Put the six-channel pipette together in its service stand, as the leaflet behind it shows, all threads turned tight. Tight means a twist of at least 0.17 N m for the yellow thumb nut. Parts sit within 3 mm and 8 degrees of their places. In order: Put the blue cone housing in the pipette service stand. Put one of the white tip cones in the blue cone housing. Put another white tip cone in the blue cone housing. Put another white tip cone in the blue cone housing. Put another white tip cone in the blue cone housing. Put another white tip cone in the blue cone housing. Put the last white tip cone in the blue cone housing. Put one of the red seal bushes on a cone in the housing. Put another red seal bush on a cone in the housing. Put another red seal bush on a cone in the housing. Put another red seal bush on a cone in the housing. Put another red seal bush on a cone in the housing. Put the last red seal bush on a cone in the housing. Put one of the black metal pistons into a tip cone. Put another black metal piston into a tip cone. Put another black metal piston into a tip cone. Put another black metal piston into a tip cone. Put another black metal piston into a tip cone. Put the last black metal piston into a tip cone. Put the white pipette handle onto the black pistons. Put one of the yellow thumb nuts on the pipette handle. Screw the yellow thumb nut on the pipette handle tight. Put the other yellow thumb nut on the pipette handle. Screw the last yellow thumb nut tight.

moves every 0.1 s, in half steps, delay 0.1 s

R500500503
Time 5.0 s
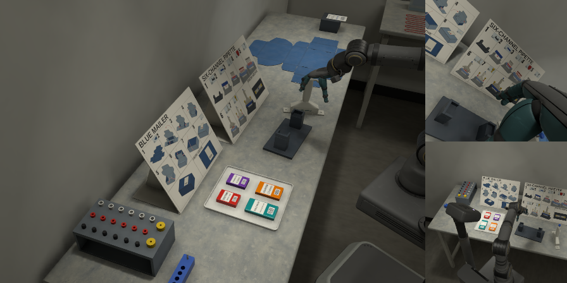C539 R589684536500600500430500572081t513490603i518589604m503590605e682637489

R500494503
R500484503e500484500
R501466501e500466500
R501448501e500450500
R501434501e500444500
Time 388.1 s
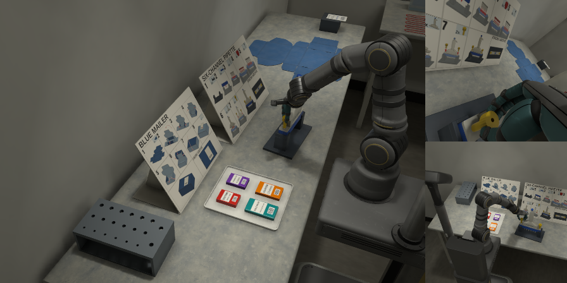C539 R571713542500600500506500600018t512523604i520554605m505553605e611614472

hold
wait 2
R498500501500538500500
R498500501500578500500t502517495i499491497m500492497
R498502501500608500500t503522492i498488496m499490496
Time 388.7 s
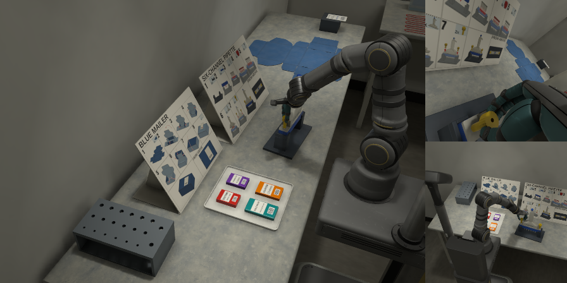C539 R571713542500600500516500599018t512523604i520554605m505553605e608615474

R500502500500618500500t504523492
R500500500500622500500m499489496
R500500500499622498500t505523492i498488496m500490496
R500502500499622498500
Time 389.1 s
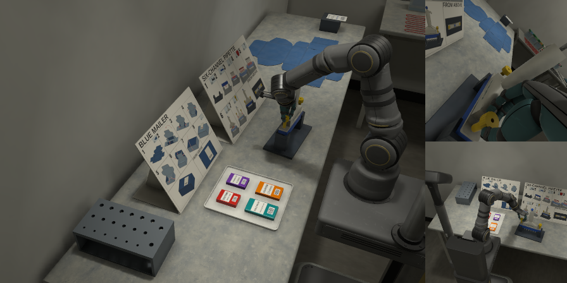C539 R571713542500600500573500568016t511524604i520553605m504552605e598620480

R500502500499622498500
R500502500500622500500
R500502500500622500500
R500500500500622500500e477550560
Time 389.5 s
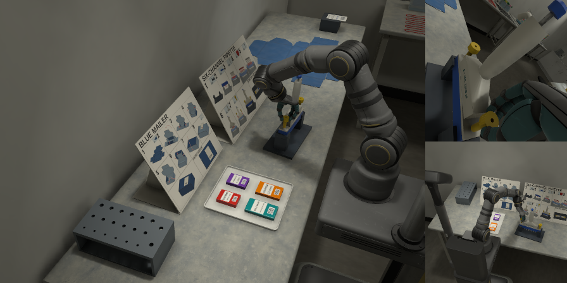C539 R571713542500600500600500506016t512524604i520553605m505552605e589628488

R500500500500616500500
R501500502500586500500
Rt503518494i498491497m500493497
Rt501506499i499497499m500497499
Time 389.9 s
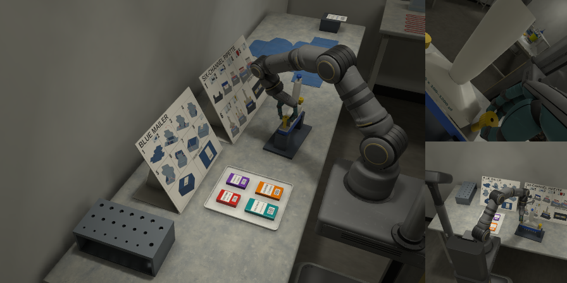C539 R570713542500600500587500450016t512524604i520553605m505552605e588634495

R501500502500498500500t500499500i500501500m500501500
R501502502500454500500i500501500m500501500
R500502500500410500500t501499500i500502500m500502500
R500500500500376500500t501498500i500502500m500502500
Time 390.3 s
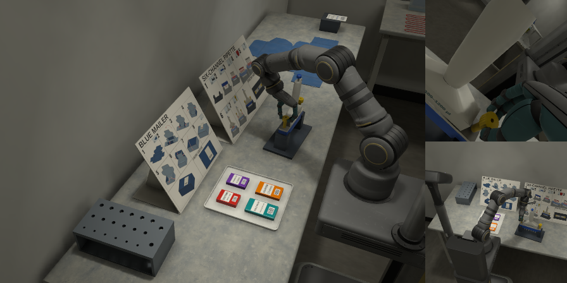C539 R571713542500600500590500457020t511522604i520555605m505553605e588632493

R500500500500360500500t500495500i500505500m500507500
R498498501499354498500t500495500
R498498501499352498500t500497500
R498498501499352498500t501500500
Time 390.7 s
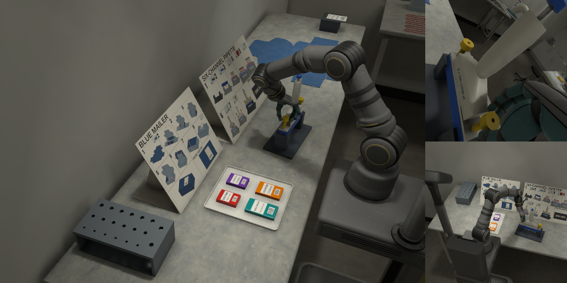C539 R571713542500600500595500532030t512517604i520560605m505560605e593623483

R499498498500352500500
R499500496500352500500
R499500496500360500500
R499500496500398500500
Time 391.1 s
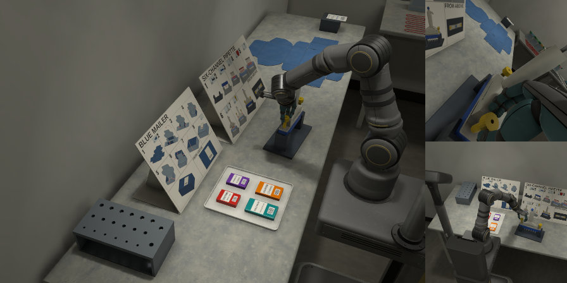C539 R571713543501600500541499591030t513518604i520560605m505561605e606615474

R499500496
R497500499500478500500
hold
hold
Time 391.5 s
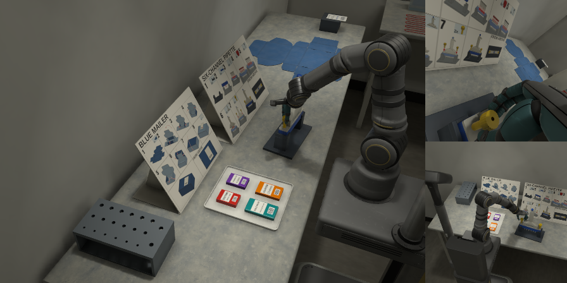C539 R571713542501600501507499600030t513518604i520560605m505561605e610614472

hold
Rt500506500i500494500m501495500
Rt500511500i500489500m501489500
R500500500t500504500i499498500m500499500
R500500500500506500500t501511497i499495498m499496498
